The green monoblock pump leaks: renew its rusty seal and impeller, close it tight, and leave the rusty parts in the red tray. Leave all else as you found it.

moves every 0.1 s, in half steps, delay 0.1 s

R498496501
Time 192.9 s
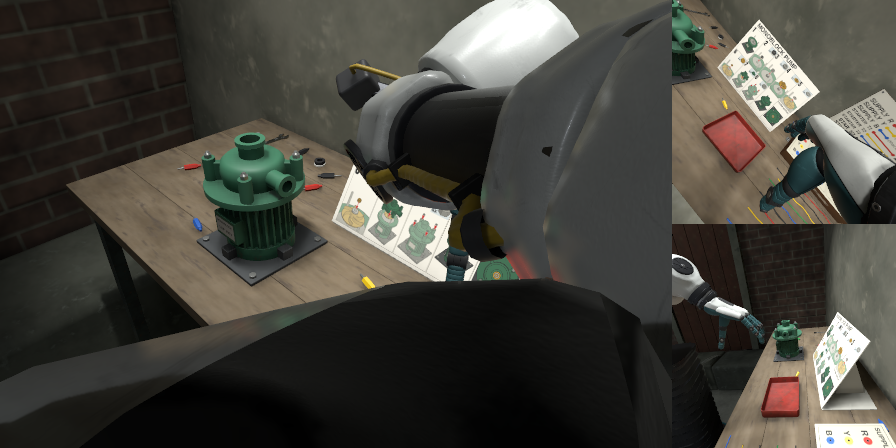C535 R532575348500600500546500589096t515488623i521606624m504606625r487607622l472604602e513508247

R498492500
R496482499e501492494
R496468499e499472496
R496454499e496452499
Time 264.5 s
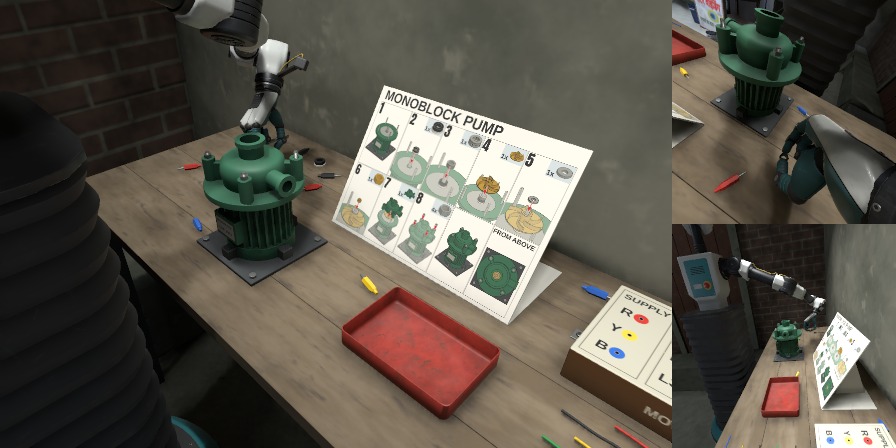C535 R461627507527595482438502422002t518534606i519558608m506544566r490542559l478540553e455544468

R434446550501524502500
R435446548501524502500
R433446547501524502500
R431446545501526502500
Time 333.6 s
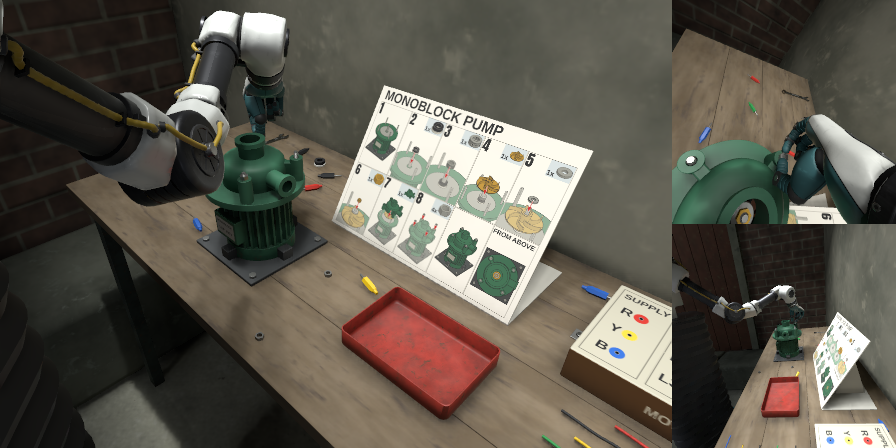C535 R461603472501600491466509593002t518534606i519558607m506543565r491540558l479540552e451566377

R498498500500422508500m500501498r499501499l500501499
R498498500500440506500t500507497i500494497m500501499
R498498500501488502500t500502499i500498499r500501500
R500498500500536498500t500499500i500501500m500499501r501499501l500499501
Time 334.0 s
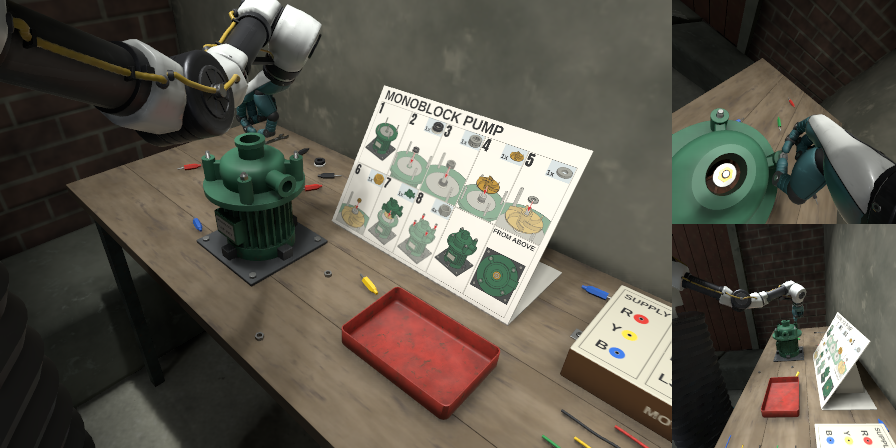C535 R461603472500600491425506566002t519534606i519558608m506544563r490541557l478541551e454552388

R501500496500570494500t499497500i500504500
R499500496500588492500t499495500i500505500
R497498495500598492500
R495494497500604490500t500499500i500503500m500500502r500500501l501500501
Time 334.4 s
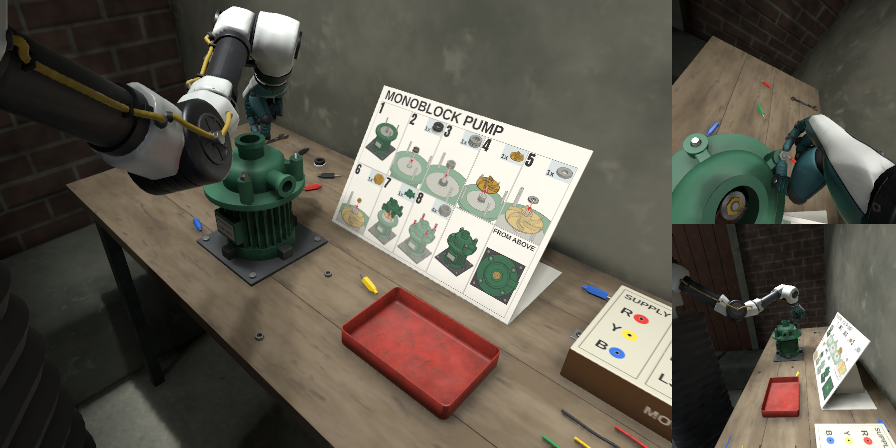C535 R462603472500600491468509594008t518530606i519562607m506543564r491540558l478540552e453563379

R497494497500608490500i499501500m500500506r499499502l500500502
R497496497500612490500i499501500m500500506r499501505l500499505
R499498496501618488500t499505500i499496500m500501508r499500507l500499506
R497496497499620487500
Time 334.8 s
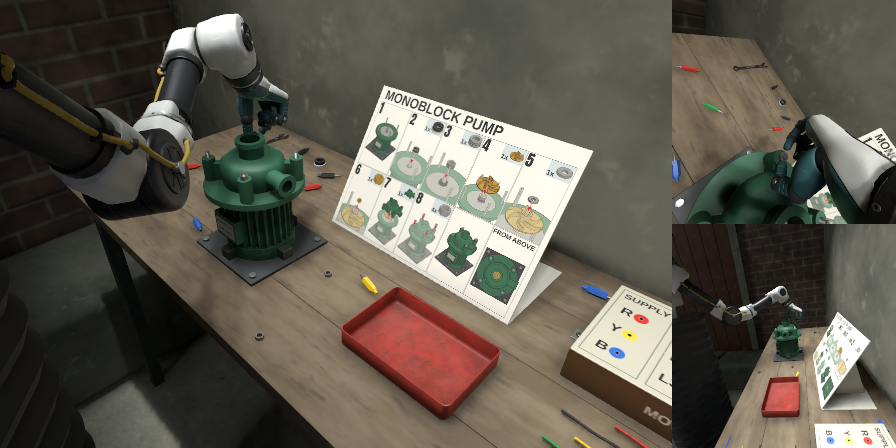C535 R462603471499600491546509588008t518530606i518564607m506543570r490540562l478540556e441570376

R497496497499610487500i500495500r500500503
R497494497499590489500t501498500i501495500m500500501
R497496497500554492500t501500499i500499499
R499496498500498498500t501504498i501497498m500500498r500501498l501500498
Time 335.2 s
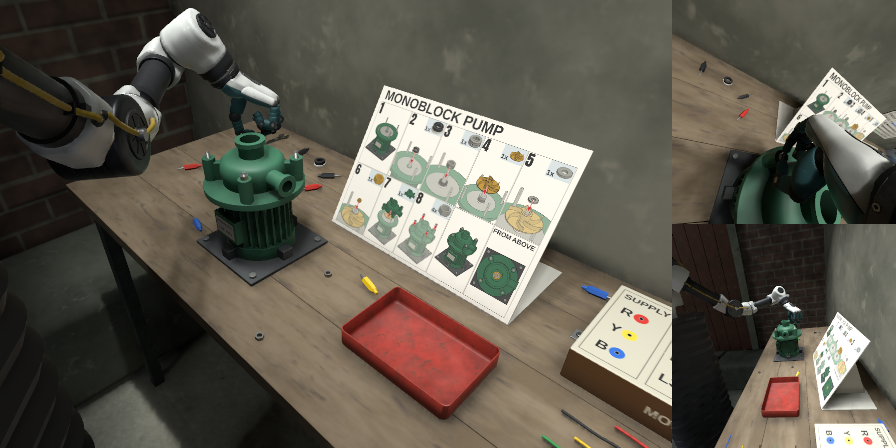C535 R462603471499600491593504536004t517532606i518558608m506544574r490540566l478539559e429563385

R499496498499448504500t501508497i501494496m500500497r500500497
R500494498498412508500m500500497r500500497l501500497
R500494498500390510500t500509496i501492496m500500497r500500497
R500494500501380511500m500500497r500500497l500500498
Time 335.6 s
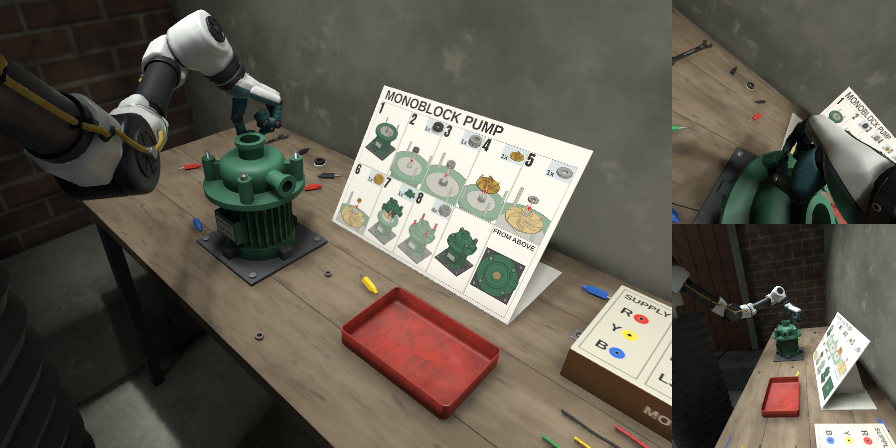C535 R461603471500600490570507571002t518533606i519558607m506544571r490540563l479539557e432567381

R500494500501382511500t500509496m500500497r500500497l500500498
R498494500501386511500m500500497r500500497l500501498
R498492500501390511500m500500497l500501498
R498492500501396511500t500509495m500500497r500501497l500501498
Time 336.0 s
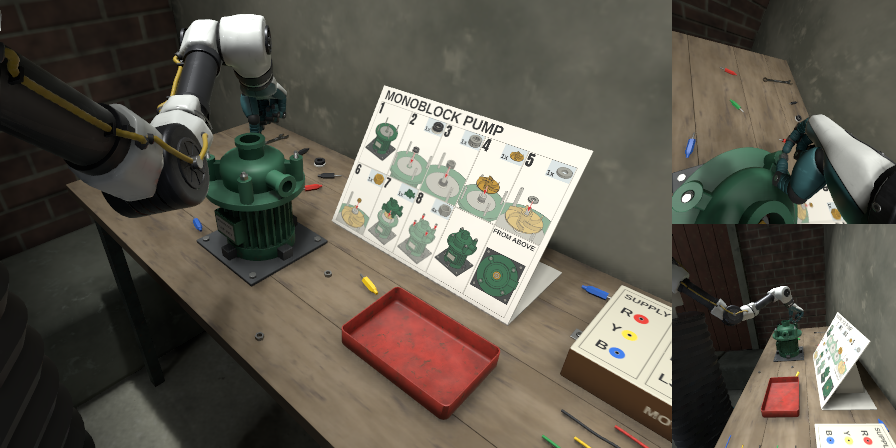C535 R461603472500600490493510599002t518534606i518558607m506544567r490540559l479540554e447569376

R498492500501402511500
R498490500502412509500m500501497l500501498
R498488500502426507500
R498490500500450506500r499501499l500501499
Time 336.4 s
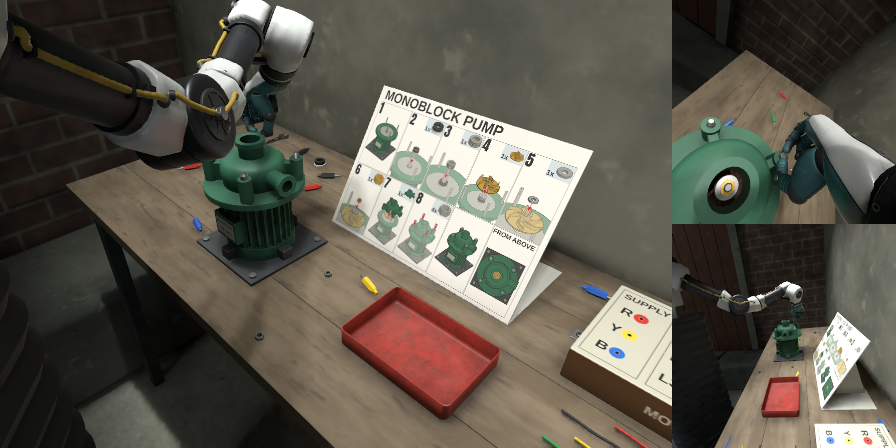C535 R461602472501600491432507573002t518534606i518558607m506544564r490541557l478541552e454558384

R498492500501476504500
hold
Rr500502499
Ri502492496
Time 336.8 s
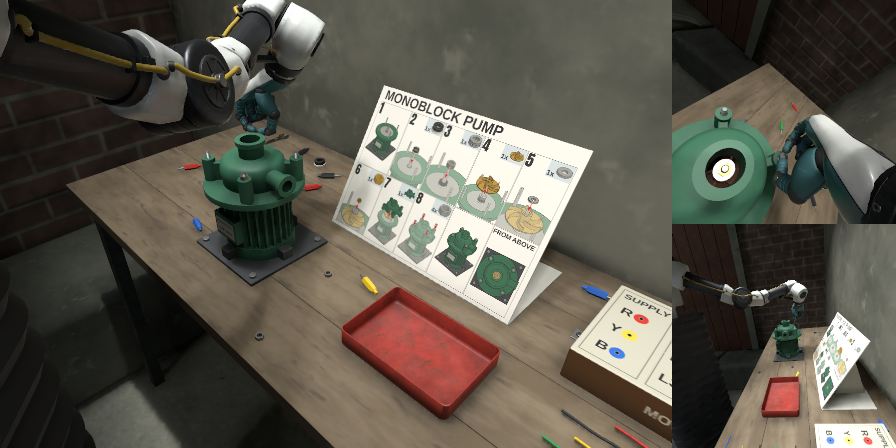C535 R461602472500600491421505561002t518534606i518558607m506545563r490542556l478542551e454550390

R499488498t500506497i501495498
R499480498i501494498
R497470495500502500500t500507496
R492458490500504500500t500508496i501493497
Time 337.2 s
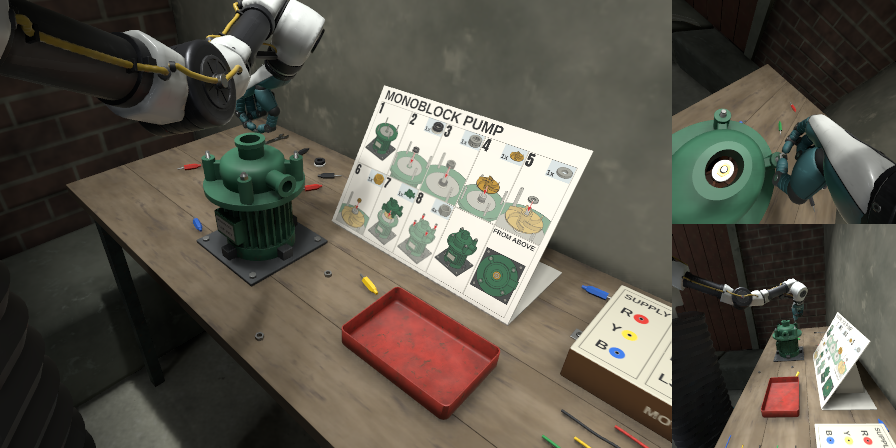C535 R461600472500600492421505562002t518534606i519558608m506545563r490543555l478542551e454550389

R483456477498508500500t500505498i501495498
R472462462498514500500t500503498i501497498m500500501r500499501
R465468452500520500500t500504498i500496498r500499502l501499501
R461474443500522502500t500505498i500495498
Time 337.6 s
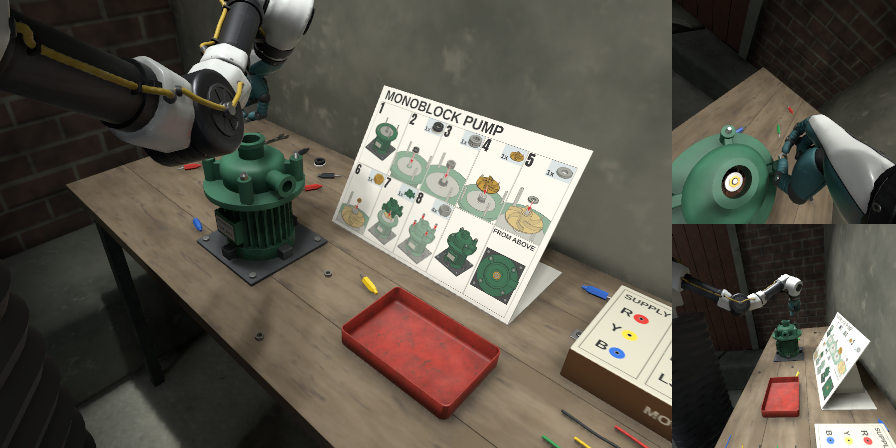C535 R457592467499600491427506568002t517534606i519558608m506545563r490543556l478542551e457557384

R458482430499524504500i501495497r500501500
R452492418499528504500t501506497i501494497l500501500
R451508407499530504500t501507496m500500499l500501499
R452524402499530506500r500500499
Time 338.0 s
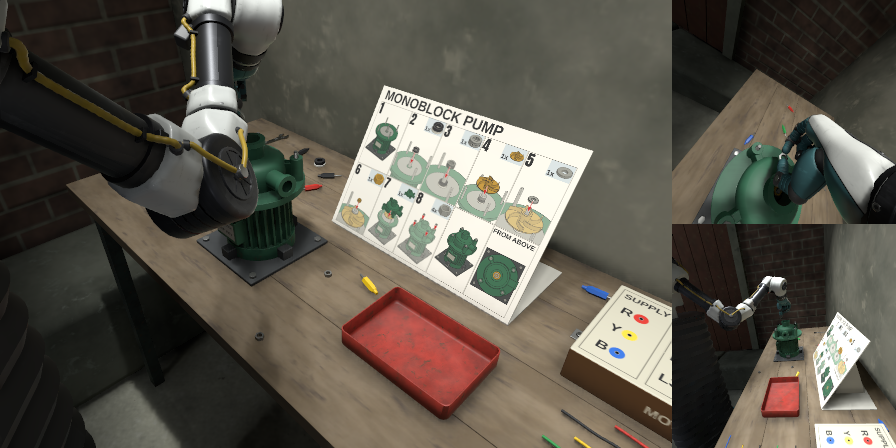C535 R448590452496600492441504581002t517534606i518558608m506545564r490543557l478542552e462569367

R457540401498530508500i501494496
R464554404499528506500t501507497
R472566413499524506500
R479578419500524506500
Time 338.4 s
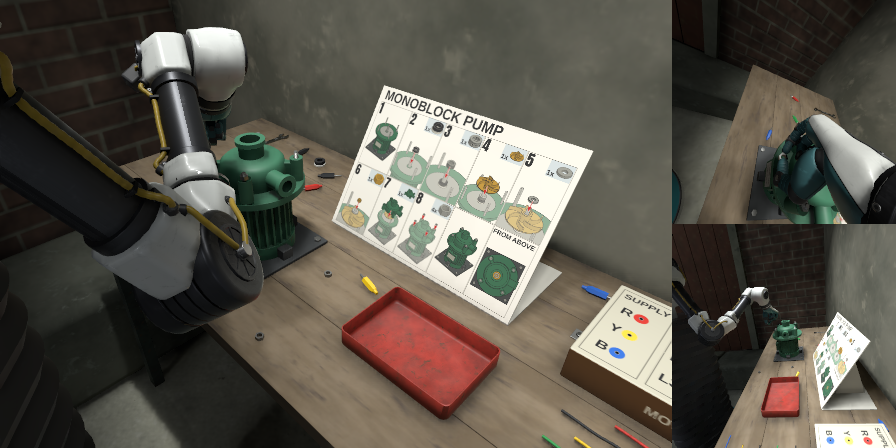C535 R440600431490599493459503591002t517534606i518558608m506545563r490543556l478542551e465578343

R487586427500522506500t501506497i501494497
R496592435501522504500t501504498i501496498
R505600448499520504500t500503498i500497498m500500502r500500501l500499501
R512604460500520502500r500499502l501499502
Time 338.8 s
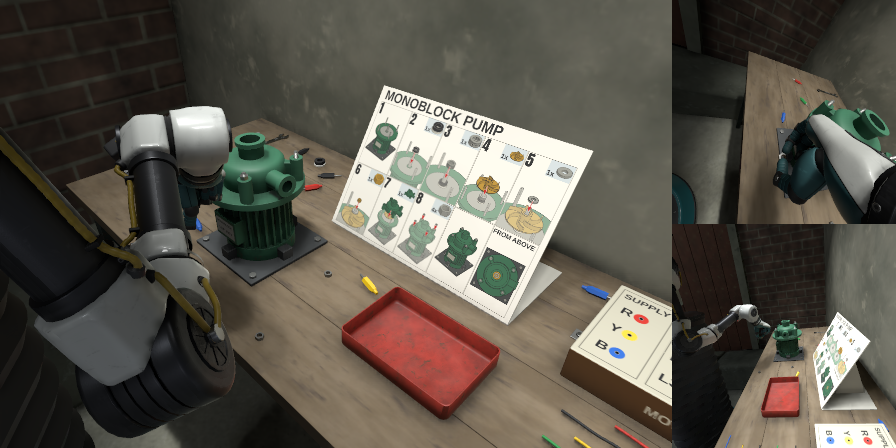C535 R439619416485599496475501597002t518534606i518558608m506545563r490543556l478542551e462582319

R522604477501518502500i501497499m500500503
R528604486501516502500r500499502l501500502
R526592496500512500500
R516576502500508498500t500504499i500496498
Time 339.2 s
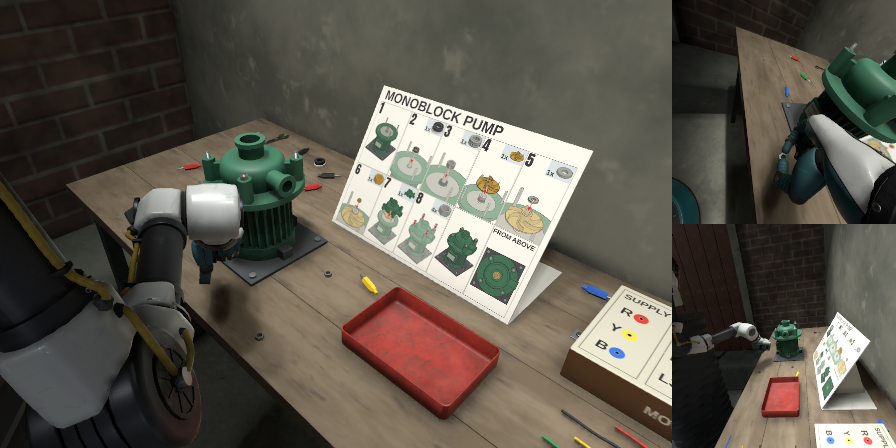C535 R444641411482598497487500599002t517534606i519558608m506545566r490542559l479541553e457583310

R505552503t501505498i501495497m500500499r500501499l500500499
R500534502m500500498r500501498
R498516501l500501498
Rt501503498i500497498l500500499
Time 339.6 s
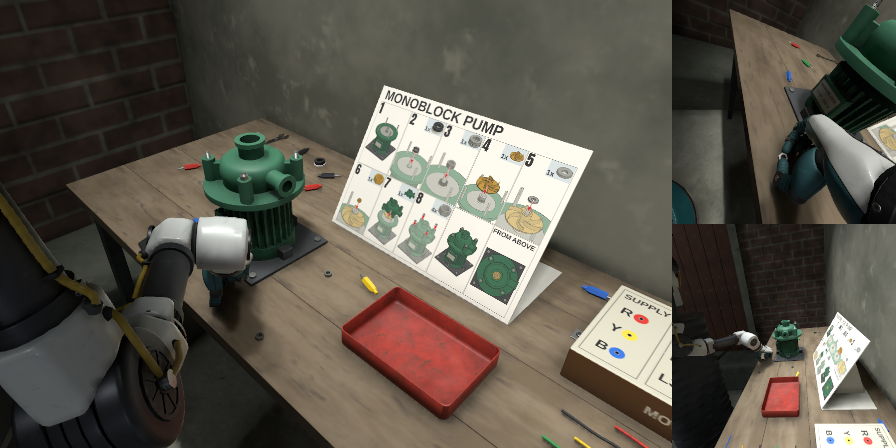C535 R445652412483599498490500599002t518534606i519558608m506545565r490543558l479541553e453585311

Rm500500501l500500501
Rt500504498i500496498r499500501
R498500500t500503499l501500500
Rt500501500i500498500m500500499r500500499l500500499
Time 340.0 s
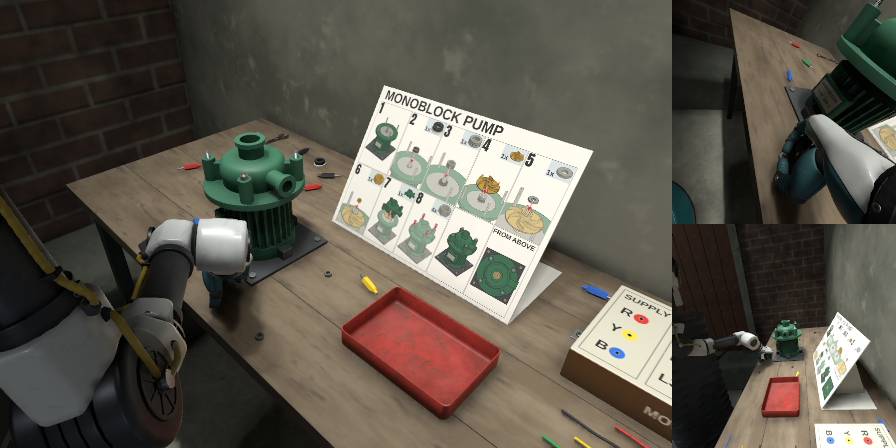C535 R445652412483599498490500599002t518534606i518558608m506545565r490542558l478541553e453585312

Rt500499500i500501500r501500499
Rt500496501i500503500
Rt500494501i500505500
Ri499507500m500499504r500499502l501498502
Rt500498500i499505500m500499507r500497504l501498503
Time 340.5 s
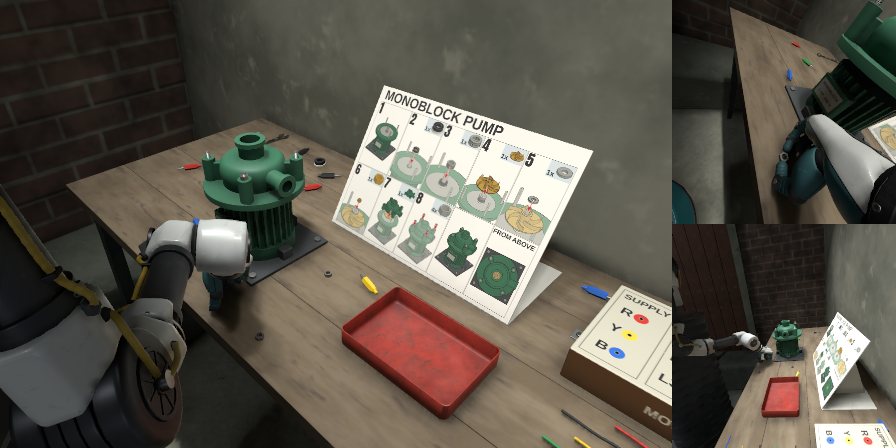C535 R445652412483599498490500599009t518529607i518562608m506545564r491542557l478541552e453585311

Ri499502500m500499507r499498506l501499506
R498494501t500501500i500499500m500500506r499499507l500500506
R498478501500502500500t500504499i501496499m500500502r500500504l500500503
R500458500500506500500t500501500i500499500m500500502r500500502l500500502
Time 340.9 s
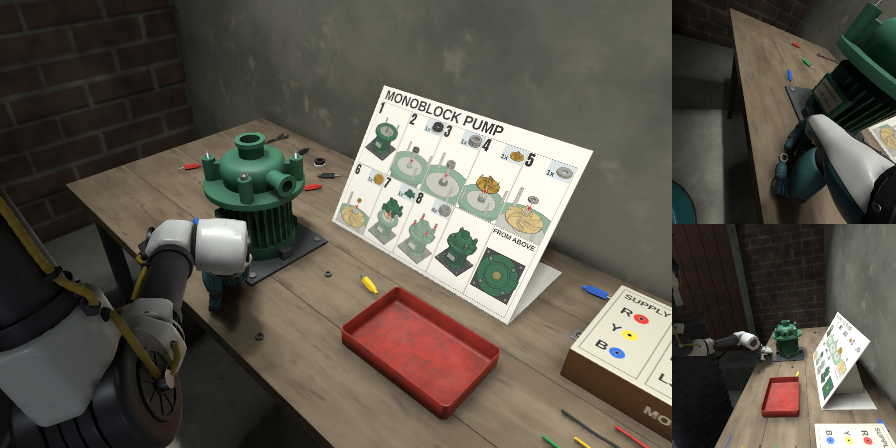C535 R445652412483599498490500599010t518529607i518565608m506543573r490540565l479539559e453585311

R505442495500524500500r500500501
R508434494500546500500
R510428492500560500500
R511424497500564498500
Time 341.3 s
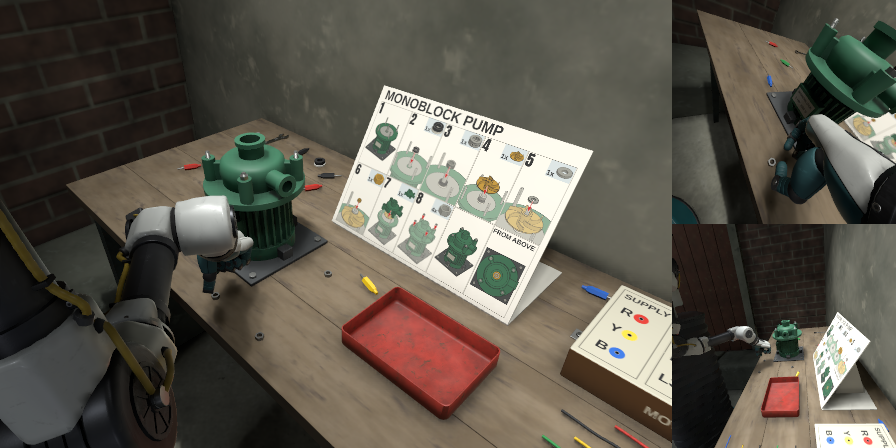C535 R447639411483598502513500599009t518529607i518564608m506543574r490540566l479539560e453584307

R514418501499566496500
R517412508499566496500
R518408517497566495500
R521406524495566495500
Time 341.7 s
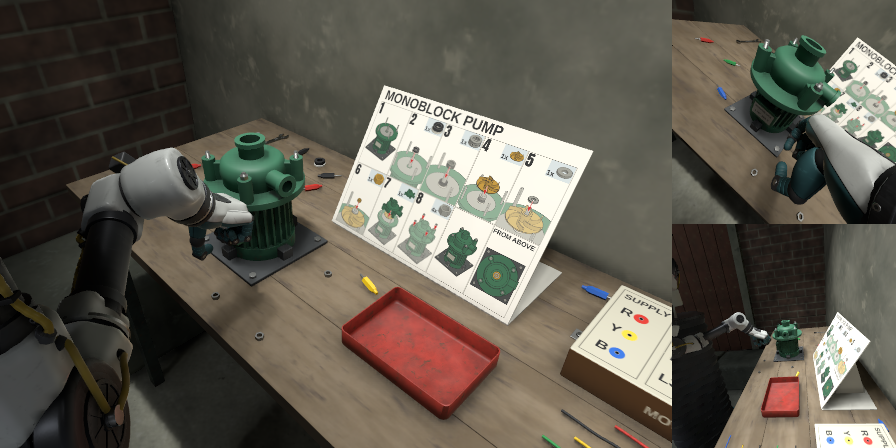C535 R451622411488599510557499582009t518529607i518564608m506543574r490540566l479539560e444587306

R524404535495564495500
R526408546495560495500
R528422563493558494500
R527442575493556494500
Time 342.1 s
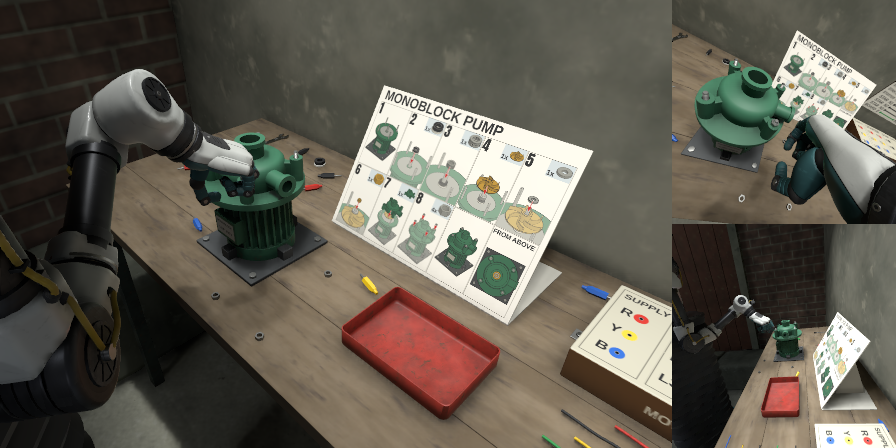C535 R457603419496599511588498548009t518529607i518564608m506543574r490540566l479539560e434590326

R518476562495542497500
R508510541497524497500
R504526517498510500500
R499526504
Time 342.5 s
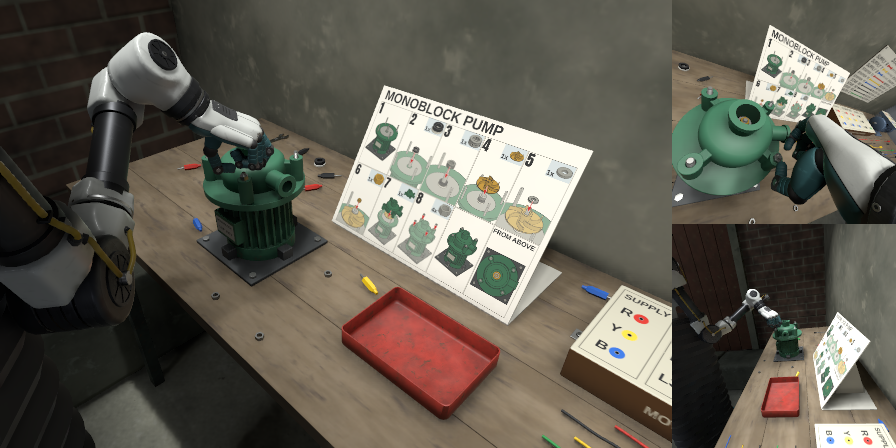C535 R461601431500600508597498523009t518529607i518564608m506543574r490540566l479539560e431587348

R499516498
hold
hold
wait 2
Rt500505500i501495500
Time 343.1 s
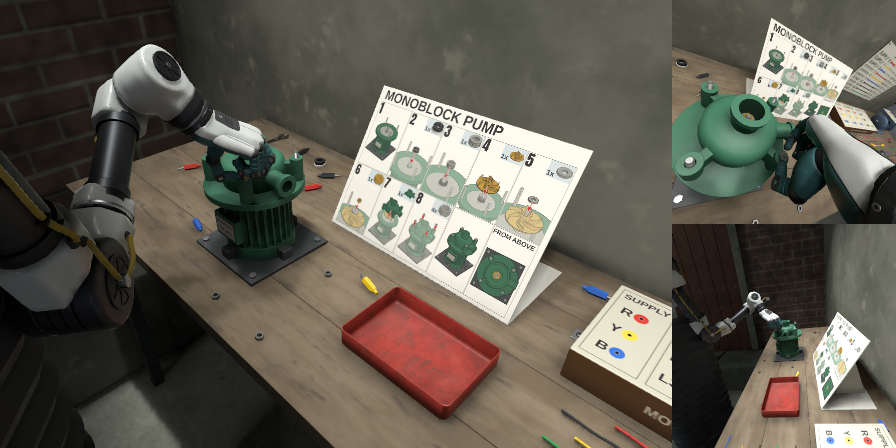C535 R461604431500600508597498523009t518529607i518564608m506543574r490540566l479539560e431587347

hold
R498496500500496498500i501495500
R498496500500488498500t500502500i500496500
R498496500501468496500t500500499i500498499
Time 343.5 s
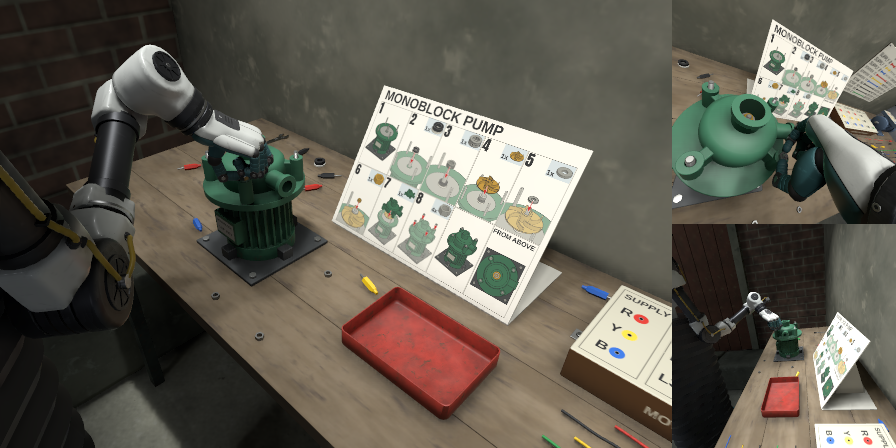C535 R461604431500600508597497525003t518533607i519559608m506543574r490540566l479539560e431587347

R500496500501444496500t501503497i501495497m500500498r500501498l500500498
R500498500500416494500t501507495i502492495m500500497r500500497l501500497
R500496500500394490500m500500497r500500497
R498496501500388490500t500509496i501491496m500500497r500500497l501501497
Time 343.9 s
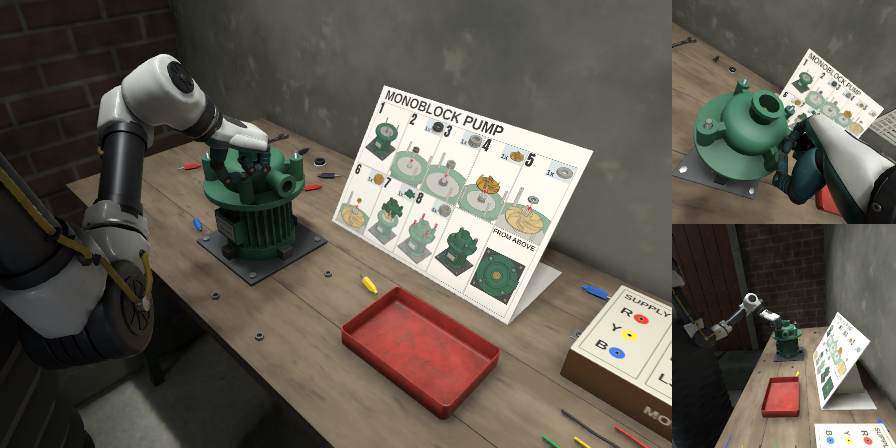C535 R461604431500600508574494567002t518534606i519558607m506543572r490540564l479539557e438588339

R498496501500386490500m500500497r500500497
R496496501500392492500t501509496m500500497r500500497l500500498
R496498501500398494500m500500497r500500497l500500498
R496498501500404494500
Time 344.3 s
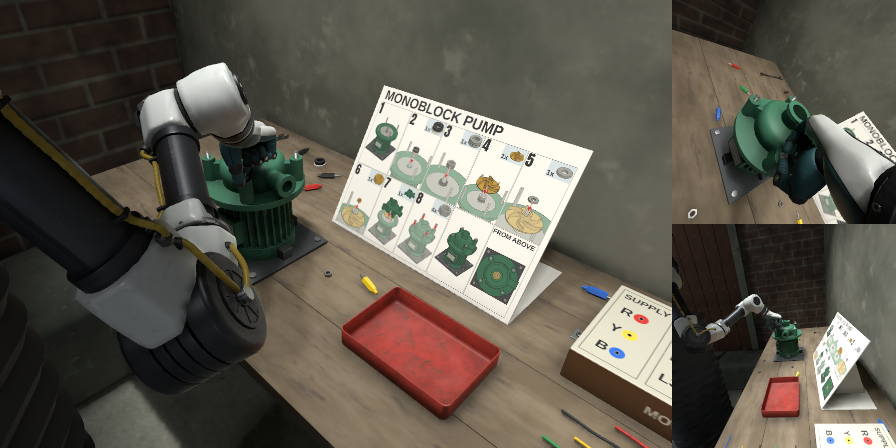C535 R461604432501600509502491600002t518534606i518558608m507543568r490540560l479540555e468579327

R496498501500408494500m500500497r500501497l500501498
R496498499500412494500
R496498499500422494500
R496498499499434496500t501508496i502492496m500501499r500501499l500501499
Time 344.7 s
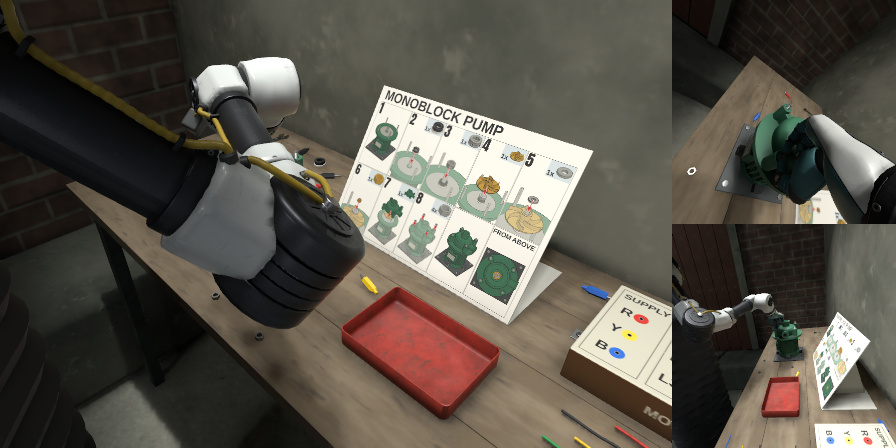C535 R461603432501600509440493580002t517534607i518558608m507543565r490541557l479541552e488563330

R496498499500476500500t500503498i500497498l500500499
R499498498500528502500t500499500i500501500m500500501r500500501l500500501
R499498498501564504500t500497501i499503500r500499501
R499498498500580506500t500494501i499505500
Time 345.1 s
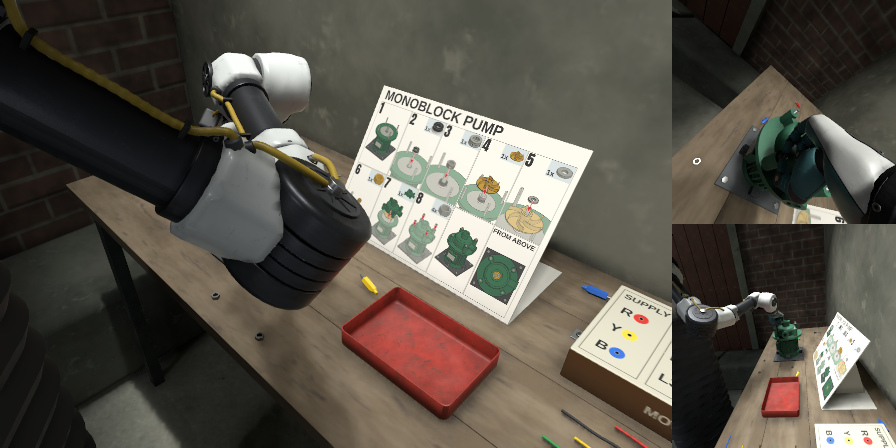C535 R461603432501600508437494577003t517533606i518559608m507544565r490541557l478541552e490560333

R500498500502588509500
R500498500502596509500t500499499i499504500m500500501r500500501l500499501
R498498500500598506500i500502500m500500505r500500503l500500502
R498496500500604506500m500500506l500500502
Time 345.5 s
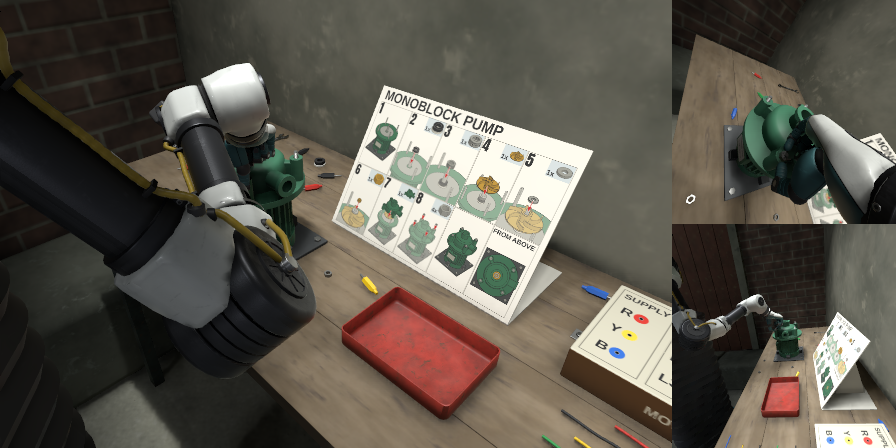C535 R461604431500600509496491600010t517529607i518564608m507544566r490541559l478541553e478572326

R498496500500610508500t500501500i500499500m500500507r500500507l501498506
R498498500500616508500t500505500i500495500l501498505
R496498499500618508500
R494496499500606506500i501495500
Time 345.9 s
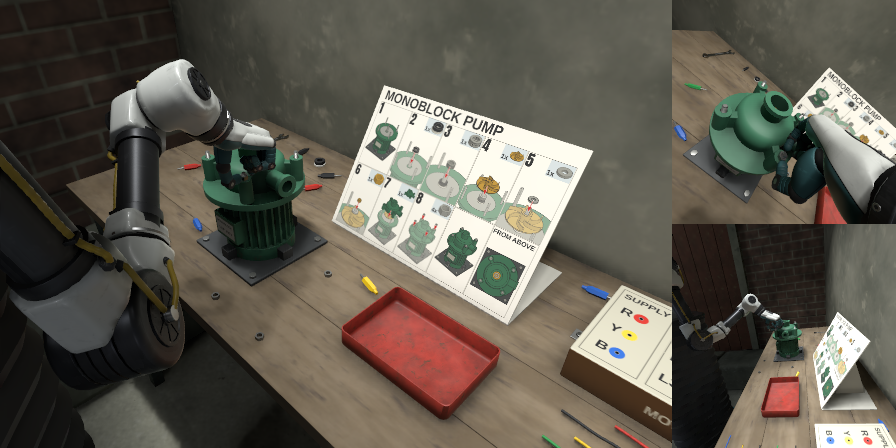C535 R461604431499600509569494572005t517532606i518561608m507543573r490540565l479539559e447587333

R496496499499582504500t501500500i500498500
R498496500498536501500t501500499i501497498r500500499l500500499
R500496500499484498500t501504497i501494496m500500497r500500497l500500497
R500496500500436494500t501507496i502492495l501500497
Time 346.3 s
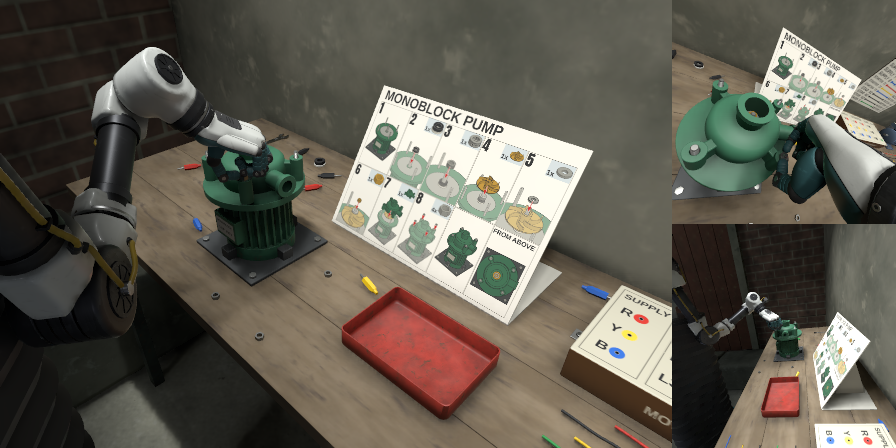C535 R461604431500600509593497536002t518533606i518559607m507543574r490540565l479539559e432588344

R500496500500404490500i501493497m500500497r500500497
R500496500500386490500t500509496i501492497m500500497r500500497l501501497
R500498500500384490500m500500497
R498498501500388490500t500509496m500500497r499500497l500500498
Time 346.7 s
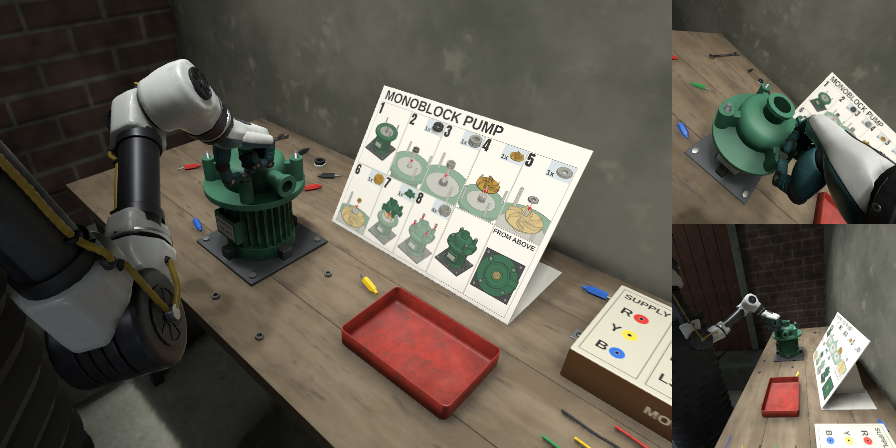C535 R461603432501600508547492588002t518534606i518558607m507543569r491540561l479539555e448587333

R498498501500396492500m500500497r499500497l500500498
R496498501500400494500
R496500501500406494500m500500497r500501498l500501498
R496500501500410494500
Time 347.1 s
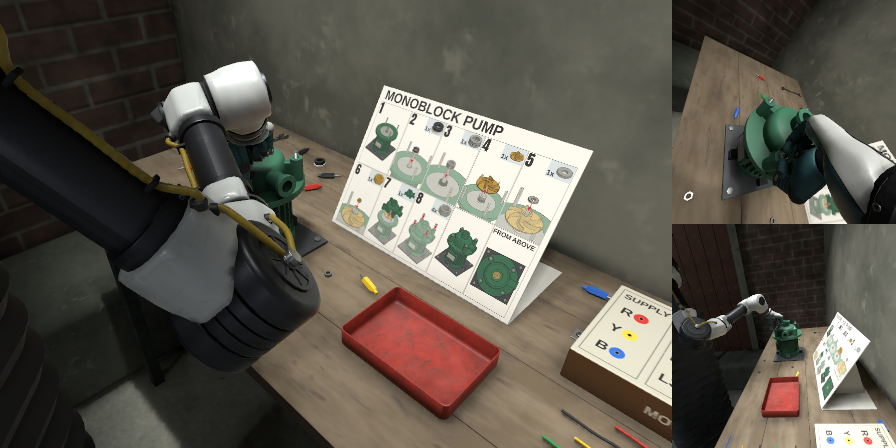C535 R461603432501600509473492596002t518534606i518558607m507544566r490540558l479540553e479571327

R498498500500418494500
R498498500500428494500i502491496m500501498r500501499l500501499
R498498500499458496500t500505498i501495498m500501499
R498498500500506502500t500501500i500499500m500500501r500499500l500500501
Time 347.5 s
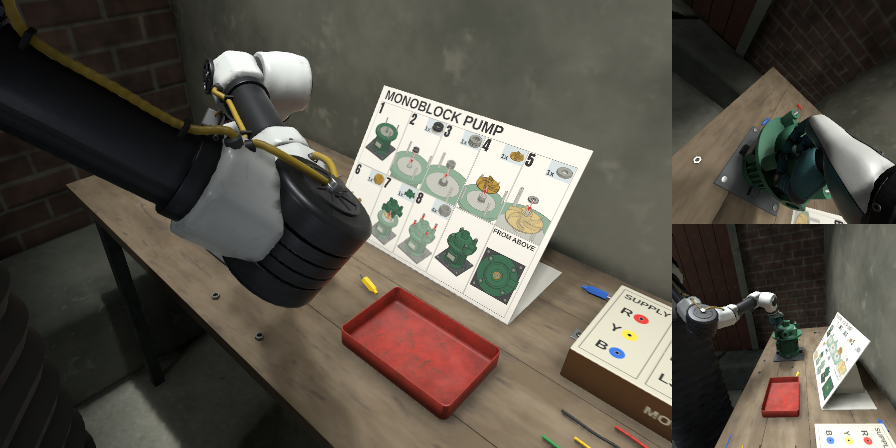C535 R460603432501600509426495568002t518534606i519558607m507544563r490542557l478541551e490560334

R499500498501550504500t500498500i499502500r500499501l500499501
R500500498500576506500t500495501i499505500
R500500498500586508500t500495500
R498498500502592509500t500498500
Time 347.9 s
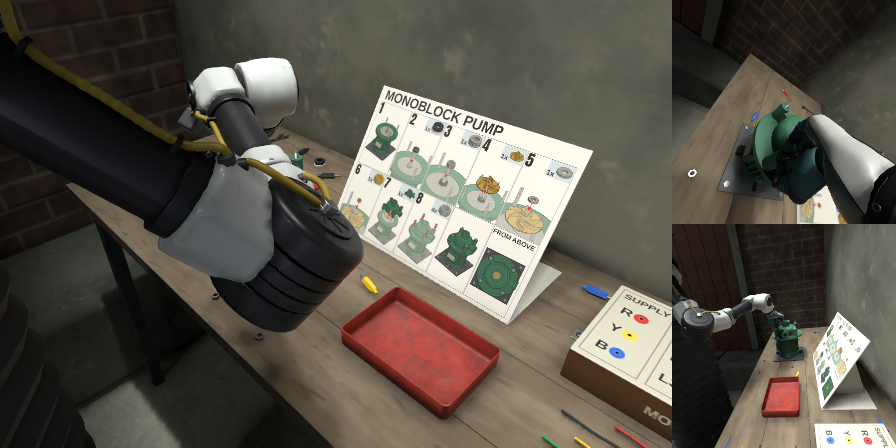C535 R461604432500600508457493590007t518531607i518561607m507544564r490541558l478540552e488563330

R498496500502596507500i500502500m500499503r500500502l501500502
R498496500500604506500m500500506r500498503l501499504
R498496500500608508500m500500506r500500505l500499503
R496498499500614508500t500505500i500495501m499500507r500500506l500499505
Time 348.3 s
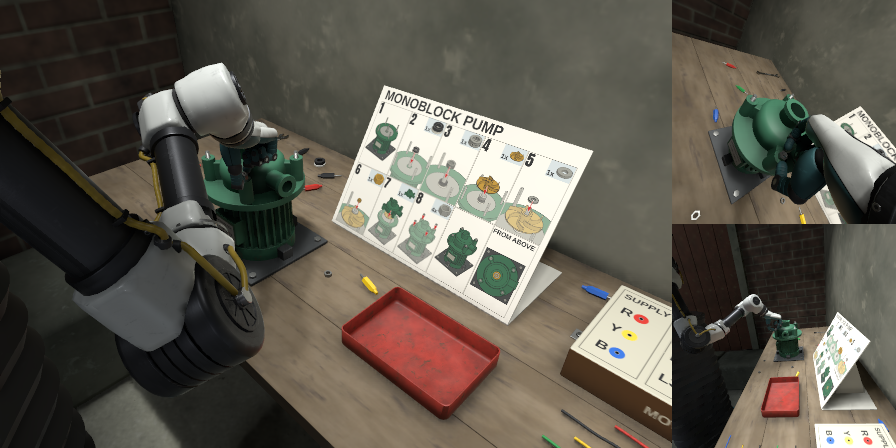C535 R461603431500600509526492596008t518530607i518564607m507543569r490539560l479540555e467580327

R496498499500616508500
R496498499500614508500i501495500
R496496499499594506500t500501500i500500499
R496496499499566504500t501500498i501496497m500501500
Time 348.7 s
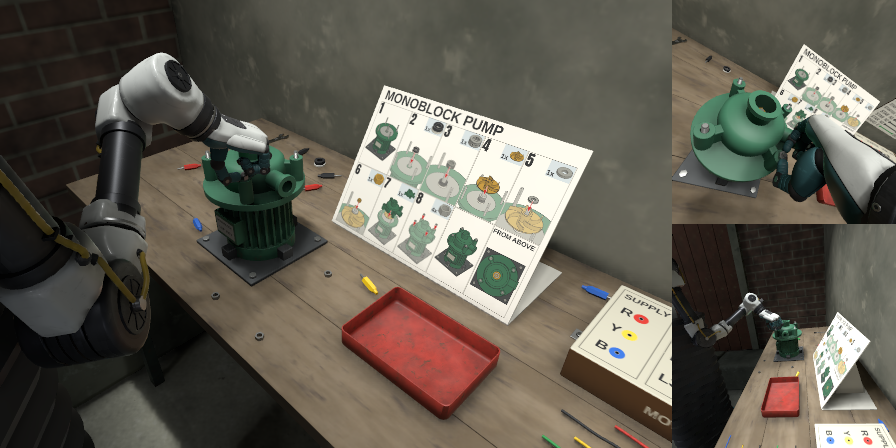C535 R461604431499600509588496548002t517534607i518560609m506543574r490540566l478539559e437588339

R498496500500534502500t501504496i501493496m500500497r500500498l501501498
R498496500500512500500t501506496i502491496r500500497
Rt500505498i501494498m500500497r500500497l501501497
Rt500504499i500495499m500500497r500500497
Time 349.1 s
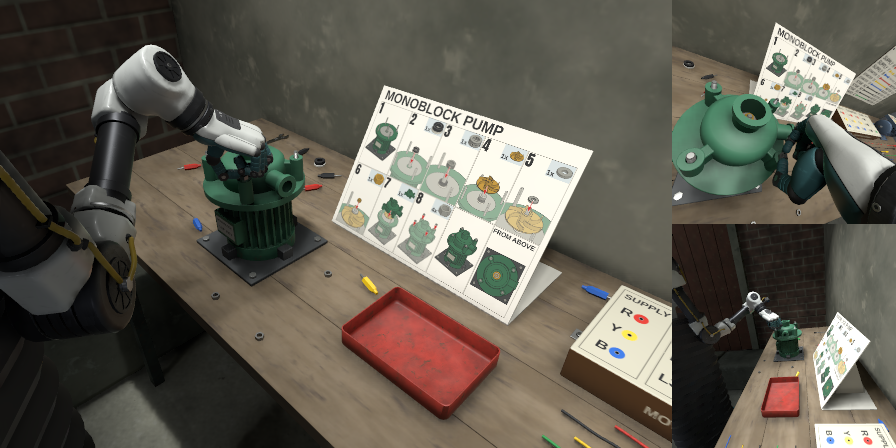C535 R461603431500600509596498527002t518534606i519558607m506543572r490540563l479540557e431587346

R498498500500492498500t500503499i500496499m501500497r500500497l500500498
R498498500499470496500i500495498m500500497r500500497l500500498
R498500500499442496500t500505497i501495497m500500497r500500497l500500498
R500500500500412494500t500506497i501494496m500500497r500501497l500501498
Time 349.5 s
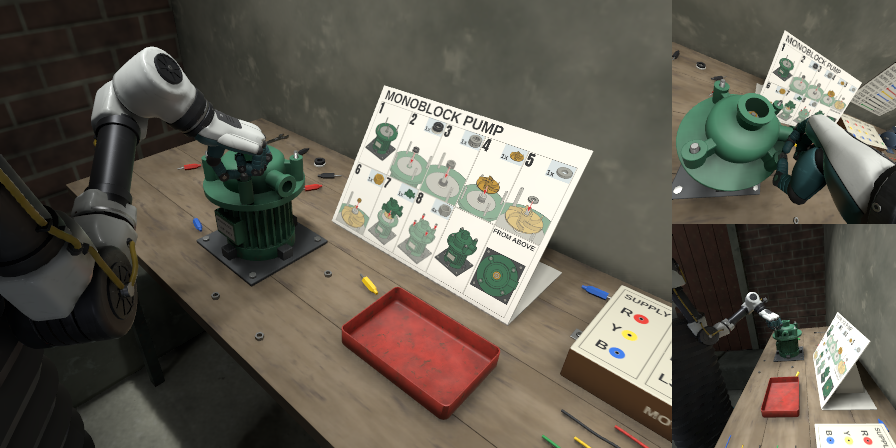C535 R461603431501600509591496541002t518534606i518558608m506543568r490540560l479540554e432588344

R500500502500392490500i502493496m500500497l500501498
R500498502500386490500t501507497i502491496l500501498
R498498501500386490500t501508496i502491495m500501498r499501499
R496498501500392492500r499501499l500501499
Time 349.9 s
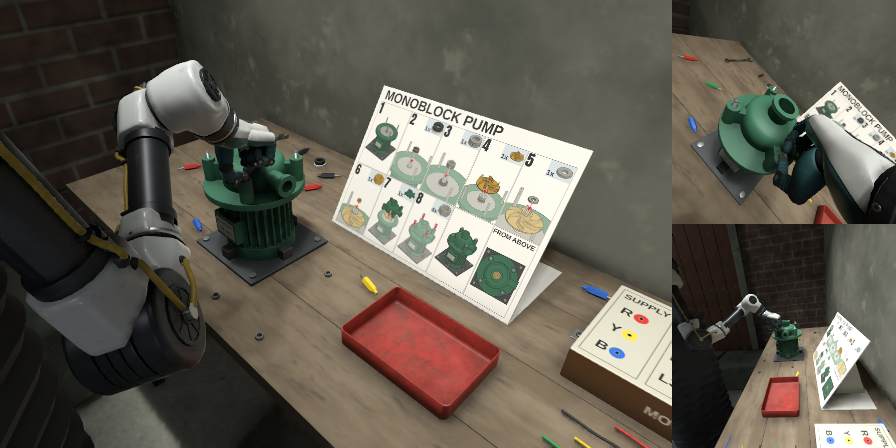C535 R461603432501600509536492593001t518534606i519558608m506543564r490541557l478541552e453586331

R496500501498398491500m500501499
R494500500500402492500m500501499r500501499
R494498500500410494500
R496498499500414494500
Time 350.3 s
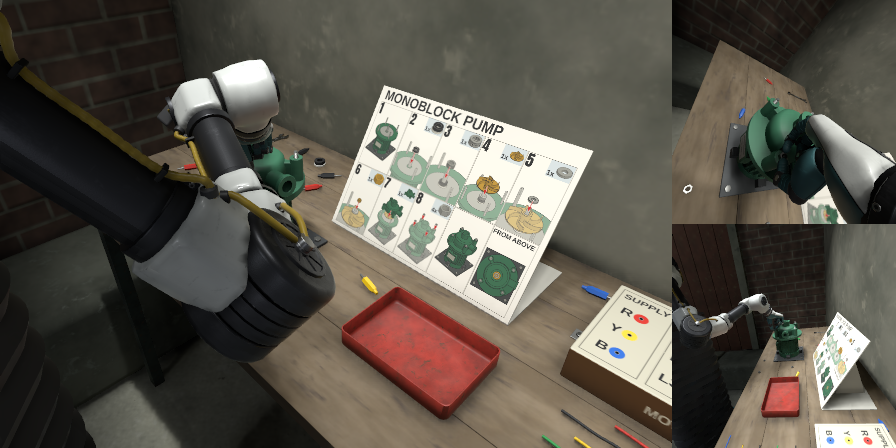C535 R461603432501600509464492593002t517534606i519558608m506545563r490542556l478542551e482569327

R496498499499424496500
R496498499499440496500t501506497i501493496
R496498499500486500500t500502499i500498499
R497498497501536504500t500499500i500501500
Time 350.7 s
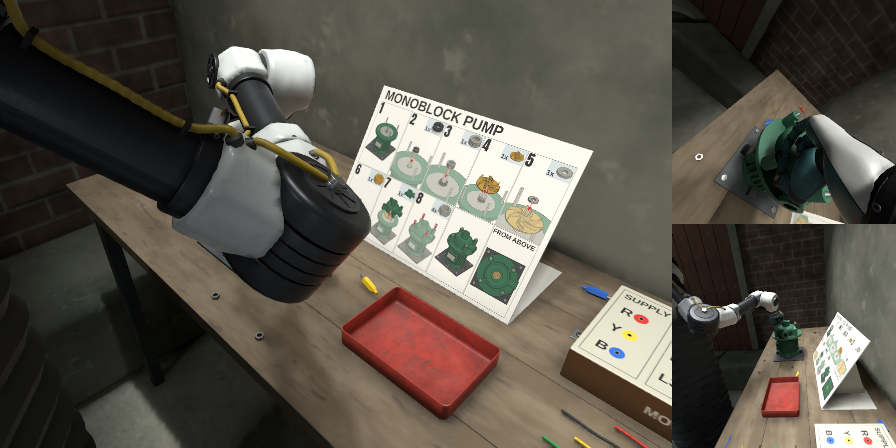C535 R461603432501600508425495566002t518534606i520558607m506545563r490542556l478542551e490560335

R499500498500568506500t500497500i500503500
R499500498500582506500t500495500i500504500
R498498500500590506500
R498496500502596507500t500499500i499503500m500500501r500500501
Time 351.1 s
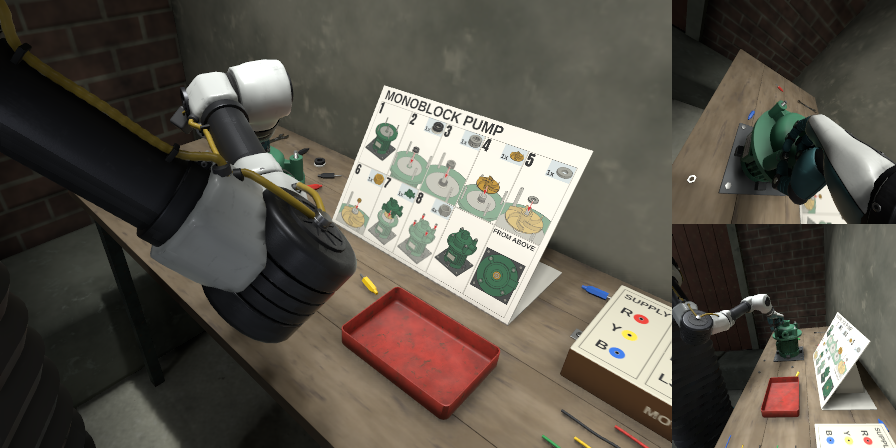C535 R461604432500600508465493593008t517530606i520561607m506545563r490542556l478542551e487565329

R500496502502600507500m500499505r500498503l500500503
R500496500502606507500m500498507r500498506l501498505
R498496500500612508500t500503501i499497501m500499510r500499509l501497508
R496496499500616508500t500504501i499496501
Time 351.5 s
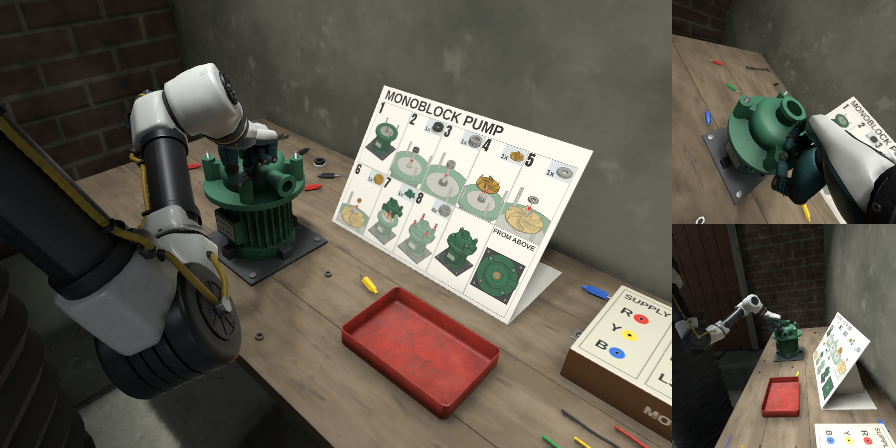C535 R461604431500600509537492593008t517530606i519564607m506543569r490540561l479541555e462583328

R496496499500618508500t500504500i500495500
R496496499500604506500t500503500i500495500
R498496500501578504500t500498500i500498499
R499496498500528500500t501501498i501495497m500500499r500500498l500500499
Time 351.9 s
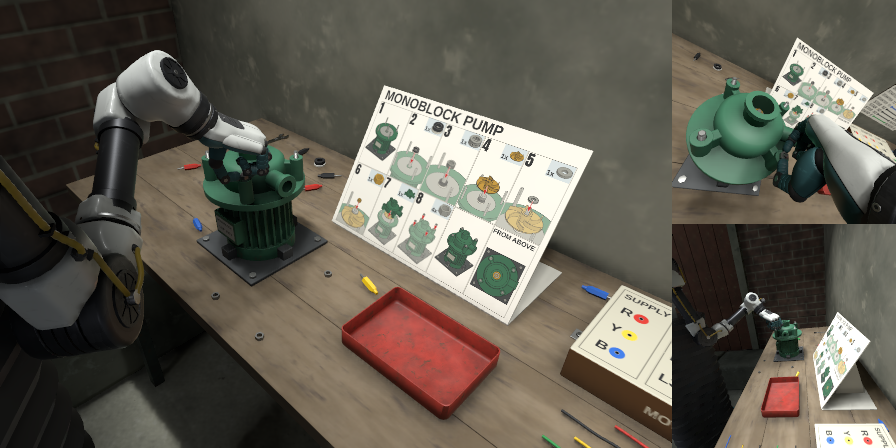C535 R460604431499600509591497541002t517534607i518560609m506543574r490540566l479539560e435588341

R500494498499474496500t501505496i501493495m500500497r500500497l500500497
R500494498500428492500t501508496i502491495l501500497
R500494500500398490500m500500497r500500497
R500494500500388490500t501509497i502491496m500500497r500500497l501501497
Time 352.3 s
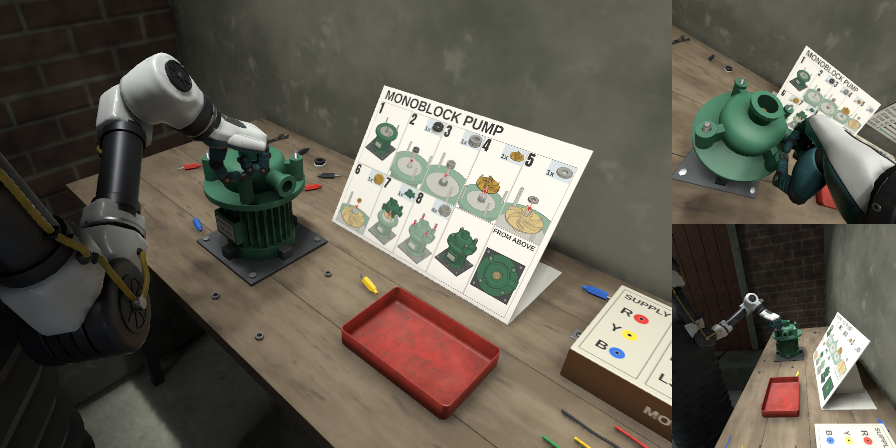C535 R461604431500600508577495564002t518534605i519558607m506543571r490540563l479539557e437588339

R500494502500386490500m500500497
R498496501500390492500t500509496m500500497r500500497l500500498
R496496501500396492500i501491495m500500497l500500498
R496496501500402494500m500500497r500501497l500500498
